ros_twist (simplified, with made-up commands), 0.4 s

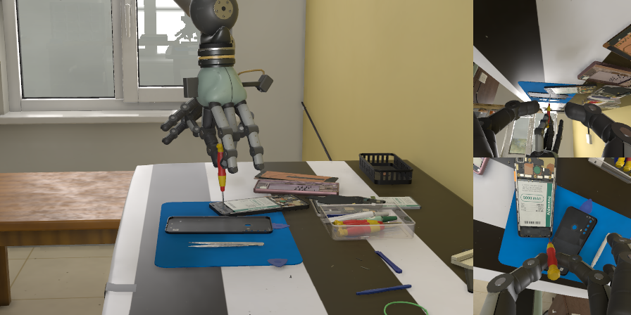R 347 39 801, 5 -10 -99, 45 -89 11, 5, tips 0 -13 144, 23 78 145, 0 10 146, -23 78 145. L 348 270 788, 0 -71 -71, 100 0 0, 29, tips 0 24 129, 23 -102 129, 0 -23 131, -23 -103 129. Base. Camera 321 -1054 1051, 4 97 -22, 100 -4 0

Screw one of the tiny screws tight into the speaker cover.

right_twist: {linear: {x: -0.003, y: 0.009, z: 0.000}, angular: {x: 0.01, y: -0.02, z: -2.16}}
right_gripper: {position: 0.000}
right_thumb: {thumb_x: 0.000, thumb_y: 0.000, thumb_z: 0.000}
right_index: {index_x: 0.000, index_y: 0.000, index_z: 0.000}
right_middle: {middle_x: 0.000, middle_y: 0.000, middle_z: 0.000}
right_ring: {ring_x: 0.000, ring_y: 0.000, ring_z: 0.000}
left_twist: {linear: {x: 0.000, y: 0.000, z: 0.000}, angular: {x: 0.00, y: 0.00, z: 0.00}}
left_gripper: {position: 0.029}
left_thumb: {thumb_x: 0.000, thumb_y: 0.000, thumb_z: 0.000}
left_index: {index_x: 0.000, index_y: 0.000, index_z: 0.000}
left_middle: {middle_x: 0.000, middle_y: 0.000, middle_z: 0.000}
left_ring: {ring_x: 0.000, ring_y: 0.000, ring_z: 0.000}
cmd_vel: {linear: {x: 0.000, y: 0.000}, angular: {z: 0.000}}
